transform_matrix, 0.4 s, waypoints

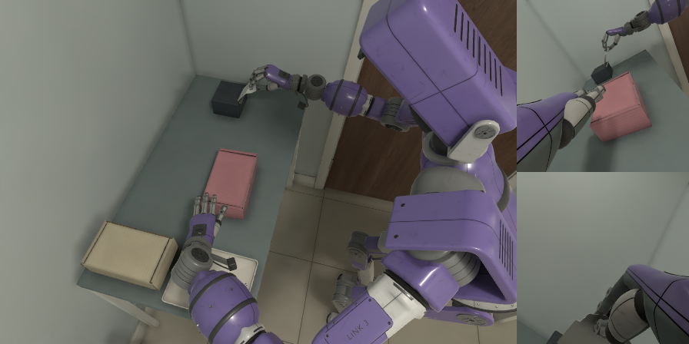R 659 -337 885, 82 13 -56, 55 9 83, 0, tips 15 40 123, 21 51 125, 4 53 125, -12 51 121. L 535 212 835, 7 -23 -97, -47 85 -23, 29, tips 55 -104 74, 27 -143 97, 4 -153 102, -18 -145 97. Base. Camera 269 489 1670, 23 -51 -83, -91 -41 -1
right matrix: -0.163 0.553 0.817 0.659 0.987 0.095 0.133 -0.337 -0.004 0.828 -0.561 0.885; gripper: 0.000; thumb: 0.015 0.040 0.123; index: 0.021 0.051 0.125; middle: 0.004 0.053 0.125; ring: -0.012 0.051 0.121
left matrix: -0.880 -0.470 0.070 0.535 -0.473 0.851 -0.228 0.212 0.048 -0.234 -0.971 0.835; gripper: 0.029; thumb: 0.055 -0.104 0.074; index: 0.027 -0.143 0.097; middle: 0.004 -0.153 0.102; ring: -0.018 -0.145 0.097
base: 0.000 0.000 0.000

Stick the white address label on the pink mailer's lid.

right matrix: -0.185 0.547 0.816 0.633 0.983 0.108 0.151 -0.247 -0.005 0.830 -0.558 0.891; thumb: 0.015 0.045 0.122; index: 0.020 0.046 0.123; middle: 0.004 0.053 0.124; ring: -0.012 0.050 0.121
left matrix: -0.880 -0.470 0.070 0.535 -0.473 0.851 -0.227 0.212 0.047 -0.233 -0.971 0.835; thumb: 0.056 -0.103 0.074; ring: -0.018 -0.144 0.098
